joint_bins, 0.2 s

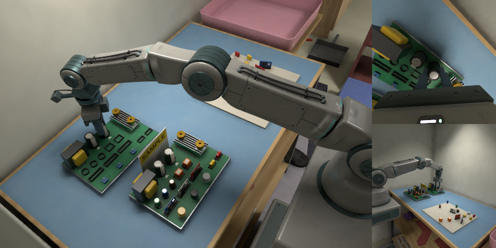R joints -8 71 13 37 -13 73 -25, 761 151 55, 1 0 -100, 66 -75 1, 28. Torso joints 459. Base. Camera 164 503 774, 39 -52 -76, -84 -54 -6

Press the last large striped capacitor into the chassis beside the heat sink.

127 132 128 123 128 130 128 2 128 128 128 128
